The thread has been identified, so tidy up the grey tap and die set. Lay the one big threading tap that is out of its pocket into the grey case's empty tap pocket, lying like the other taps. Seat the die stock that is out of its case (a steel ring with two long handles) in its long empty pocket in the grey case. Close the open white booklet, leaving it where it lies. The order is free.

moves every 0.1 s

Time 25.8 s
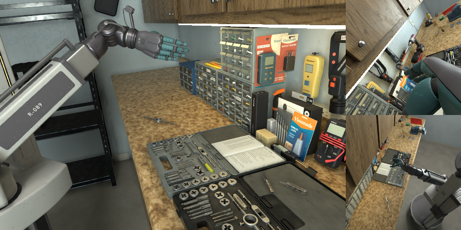C522 R500521463586526543541513410093t515490622i521603619m504605623r487605619l472601598e429521451

R501500498
Rm500499500
Ri498500500m500485501r500493502l500498501
Ri496500500m500461494r500464501l501481507
Ri495500500m501443477r501442485l504457503
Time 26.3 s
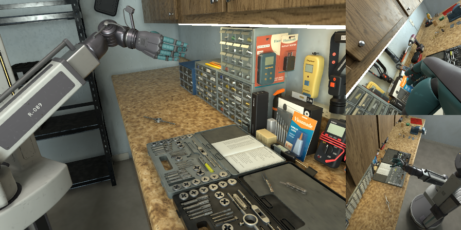C522 R500522463586526543541512410085t515490622i518603619m504577621r487582623l472590603e429521451

Rm502449466r503440464l509440482
Rm502471471r504462462l509452467
Rm501489484r503484473
Rm501497494r501496488l502495487
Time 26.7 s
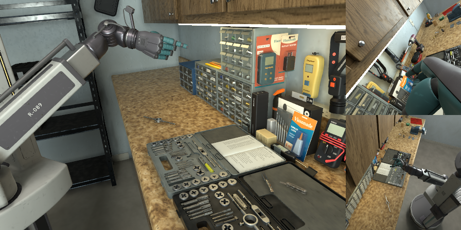C522 R500522463586526543541512410065t515490622i516603619m506537589r491532582l481533574e429521451

Rr500499495l502498494
R499503501t500504500i499497501r500500497
R496508506499500500500t500508500i499494502m500500499
R492517514491498499500t500510500i500491503
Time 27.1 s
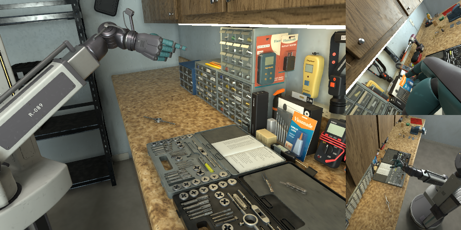C522 R500523464586526543541512410059t515494622i515600620m507536587r491532579l482532571e428523452

R489525522481494498500t500511500i500490503
R488527525473491497500t500511500i500490502
R489525523469489497500t500511500i500490502
R491523521467487497500t500510500i500489501
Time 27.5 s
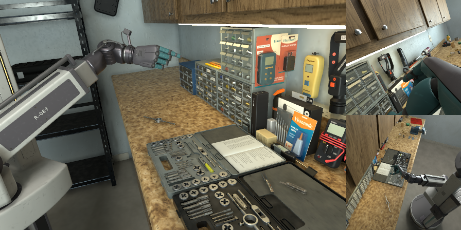C522 R494536475582540540553472420037t515509622i515586623m506536587r491532579l482532571e423535458

R492522521467486497500t500507500i500494501
R492522522468484497500t500506500i500496500
R493522523469483498500t500500501
R495522523470482498500t501505499i501486499m500499498r500499497l501500498
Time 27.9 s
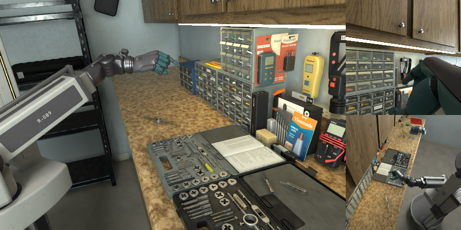C522 R491545484576553536564442450028t515515622i516580623m506536587r491532579l482532571e419545459

R496522525471481498500t500496500i500499500m499500500r500500499l500501500
R496521525471479499500t499499499i499501500m500500501
R495522524472478500500t499500500i499502500
R493521521473477500500i500502500
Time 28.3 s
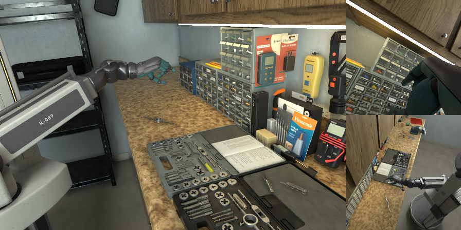C522 R488556497567568530570429506026t515515622i515577623m506536587r491532578l481533570e420549458

R491521518474476501500t500502500i500501500
R488521515474475502500
R486521514475474502500
R486521514477473503500
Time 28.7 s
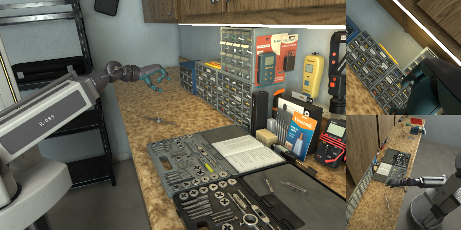C522 R482567504556579523559442555026t515516622i515578623m506536587r491532578l481533570e422550456

R486521515477472504500
R487521516478471505500
R488521517479470505500
R489521518481469506500
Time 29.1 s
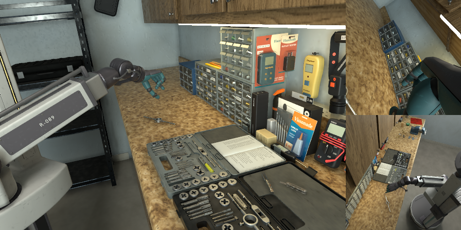C522 R477576510546587517535465587026t515516622i515578623m506536587r491532578l481533570e430547458

R490522519482469507500
R491524520483469507500
R491527520483468508500
R491532519486473507500
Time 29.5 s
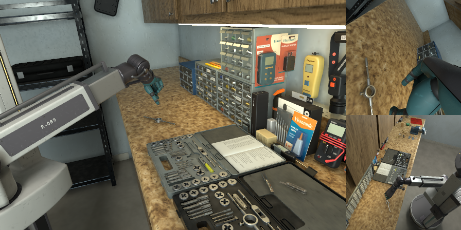C522 R471589519531595509489495599026t515516622i515578623m506536587r491532578l481533570e444547469

R492539517491481506500
R494534511496489504500
R498521504
R499510500500499501500
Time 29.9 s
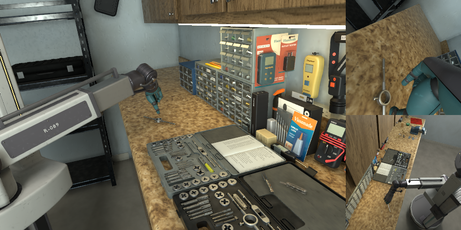C522 R469601524526596507475500597026t515516622i515578623m506536587r491532578l481533570e449555476

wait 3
R501499499
hold
R501498498
hold
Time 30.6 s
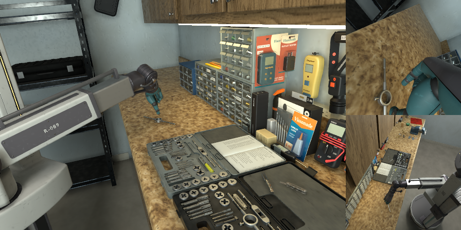C522 R469601524525597507475500597026t515516622i515578623m506536587r491532578l481533570e449556476

R501499498
hold
hold
R501508499500499500500
R502517499
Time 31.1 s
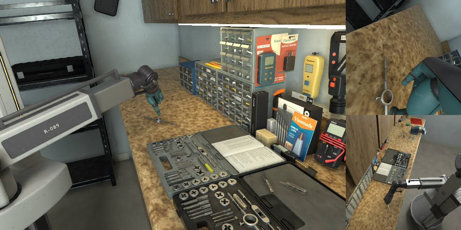C522 R469604524525597507474500597026t515516622i515578623m506536587r491532578l481533570e450557476

R503521499500499500500
R502520499500499500500
R501517499
R500512499
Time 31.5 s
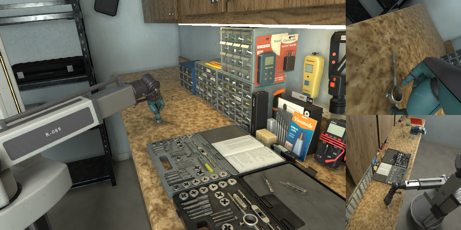C522 R470612524525597507473500596026t515516622i515578623m506536587r491532578l481533570e451564477

R500506499
hold
hold
Ri499498500
Rt500504500i499495500
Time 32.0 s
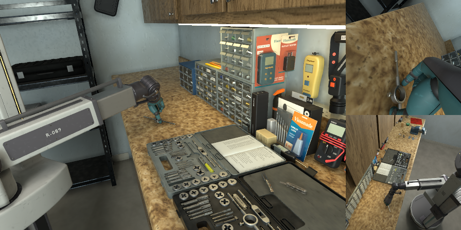C522 R470613524525597507473500596025t515516622i515577623m506536587r491532578l481533570e450566477

Rt500508500i500492500
Rt500510500i500492500
Rt500509500i500493500
Rt500499500i500497500
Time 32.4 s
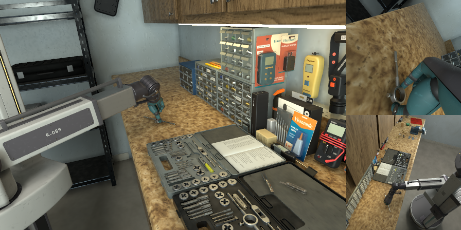C522 R470613524525597507473500596014t515524622i515570623m506536587r491532578l481533570e451566477

Rt501503498i501492499m500500498r500499498l501499499
Rt501510497i502487498m500498496r500499496l501499497
Rt502516495i503483496m500498496l502499496
Ri502485497m500498496r500499496l502500496
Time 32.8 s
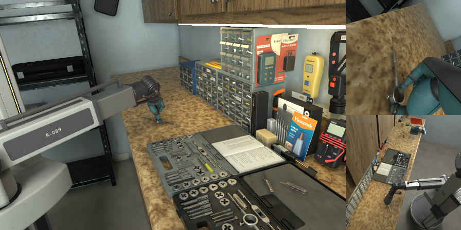C522 R470613524525597507473500596012t515523622i516566623m507535583r491531575l482531567e451566477

Rt502519495i502484497m500498496r500499496l502500496
Rm500498496r500499496l501499496
Rt502517495m500499496r500499496l501499496
R501498498m500499496r500499496l501499496
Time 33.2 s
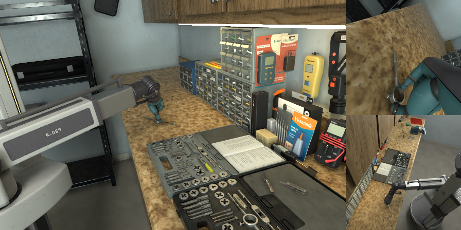C522 R470613524525597507473500596011t515523622i515566623m507533579r492530571l483531562e450566477

R501493498m500499496r500499496l501500497
R501485498t501518495m500499496r500499496l500500497
R502470495m500499496r500500496
R504459488500501500500m500500496r500500496l500501498
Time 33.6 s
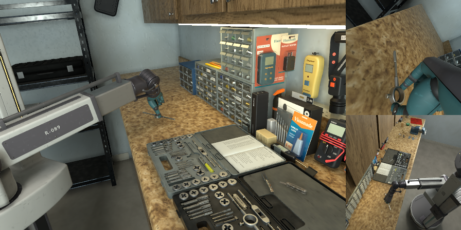C522 R471604523525597507474500596011t515523622i515566623m507532574r492529567l483530558e451560476

R510459473500504501500t501520494i502484496r500500496
R516467459500508501500m500500497
R521481450500510501500m500501498
R522493445500511501500
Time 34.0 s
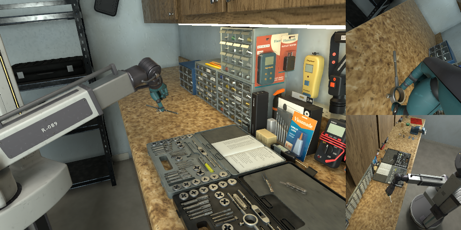C522 R476593508525597505483500599010t515524622i515566623m507532571r492529564l483531556e453549463

R523499444500512501500
R523499443499512500500
R523499443499512500500
R522500443499512500500
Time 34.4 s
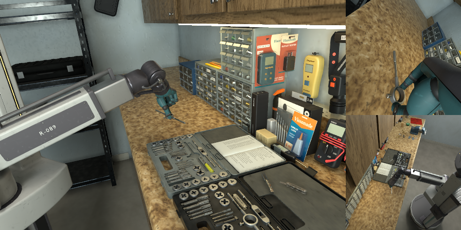C522 R486593484524597501500499600011t515524622i515566623m507533570r492529564l483531556e456549444

R523500442499512500500
R523500442499512500500
R523500443499512500500
R523501443499512500500
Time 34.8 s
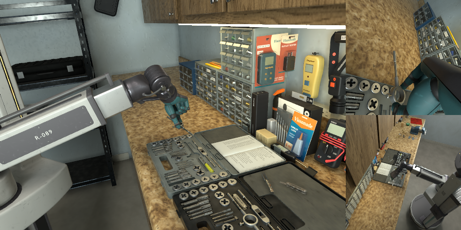C522 R497593457524597495520500598011t515524622i515566623m507533570r492529564l483531556e460549425

R523502443499512499500
R522506444499511499500
R518515453499508500500
R514522465499504500500
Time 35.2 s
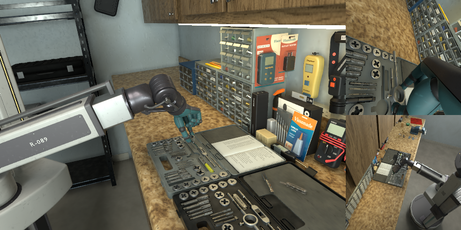C522 R505597436523597492533500595011t515524622i515566623m507533570r492529564l483531556e463552409

R509520480499502499500
R504513492
R501506498
hold
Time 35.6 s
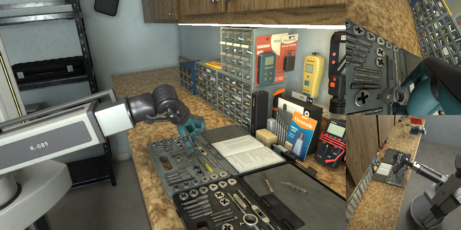C522 R507602433524597491534501594011t515524622i515566623m507533570r492529564l483531556e465557406

hold
R500499498t503519494
hold
hold
R500500499
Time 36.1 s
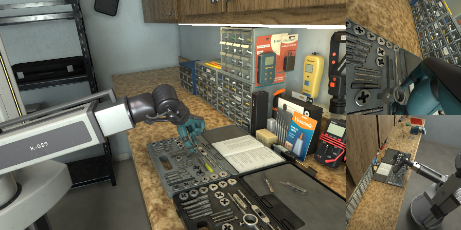C522 R507602433524597491534501594011t516524621i515567623m507533570r492529564l483531556e465557406

R499500499
hold
hold
hold
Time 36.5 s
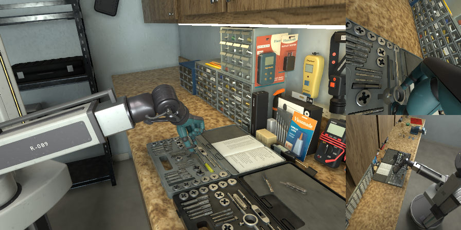C522 R506602433524597491534501594011t516524621i515567623m507533570r492529564l483531556e464557406

R502505499501499501500
R503510500501498502500
R503511500
R502508499500499501500
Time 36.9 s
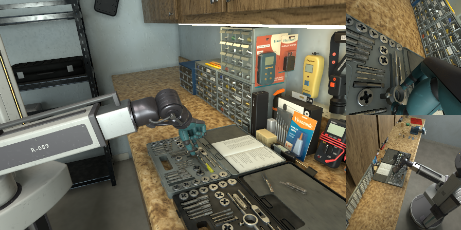C522 R507606434522597492532501595011t516524621i515567623m507533570r492529564l483531556e466560406

R501507499500499500500
R500506499t501518495
hold
Rt501514496i502487497
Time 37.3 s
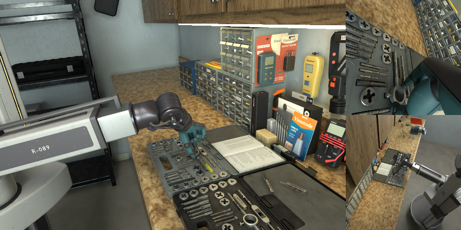C522 R507608434522597492531501595011t515524622i515567623m507533570r492529564l483531556e466562406

Rt500505499i500496499r500500499
Rt500499500i500501500r500500501
Rr499500500
Rt500499500r500500499
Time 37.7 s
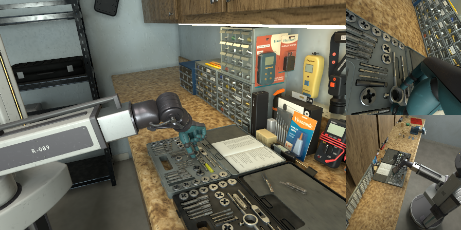C522 R507608434522597492531501595013t515523622i515568623m507533570r492529565l483531556e466562406

Rt500499500i500501500r500500499
Rt500497500i500504500m500500501r501500500l500500501
hold
Rt500499500i500504500m500500505r500500503l500500505
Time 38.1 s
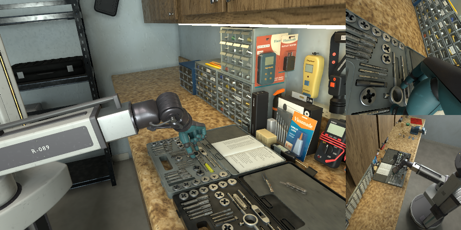C522 R507608434522597492531501595017t515520622i515571623m507533571r493529565l483531557e466562406

Ri500503500m500501507r499501506l500500506
Ri500503500m500500505r499501504l500499504
Ri500503500m500501503r499501503l500500502
Rr500500501l500500502
hold
Ri499502500m500500501
hold
